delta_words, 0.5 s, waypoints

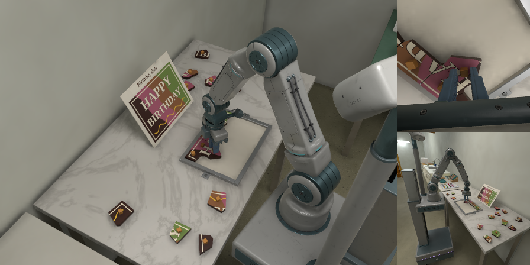R 50 1083 938, 0 100 0, 40 0 -92, 19. Base. Camera 1124, 0 73 68, 100 0 0

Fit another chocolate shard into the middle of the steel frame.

R right 69 up 37 away 80 ccw 13
